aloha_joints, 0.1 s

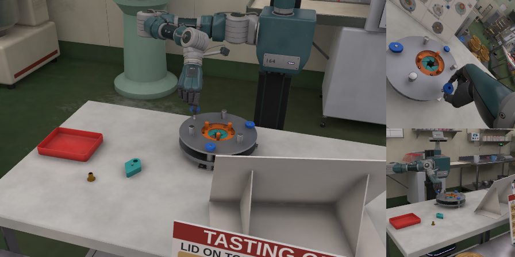R joints 89 84 -82 136 68 -68 47, 429 -235 113, 0 0 -100, 99 16 0, 14, tips 15 27 124, 16 67 126, 7 45 62, -10 42 56, -22 42 51. Torso joints 630. Base. Camera 1511 37 718, -83 -21 -52, -26 97 2
[1.546, 1.468, -1.430, 2.373, 1.192, -1.188, 0.816, 0.14, 0.015, 0.027, 0.124, 0.016, 0.067, 0.126, 0.007, 0.045, 0.062, -0.010, 0.042, 0.056, -0.022, 0.042, 0.051, 0.630, 0.000, 0.000, 0.000]

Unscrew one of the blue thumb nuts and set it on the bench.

[1.570, 1.378, -1.400, 2.384, 1.197, -1.266, 0.897, 0.00, 0.018, 0.050, 0.116, 0.019, 0.043, 0.118, 0.007, 0.045, 0.062, -0.011, 0.042, 0.056, -0.022, 0.042, 0.051, 0.630, 0.000, 0.000, 0.000]
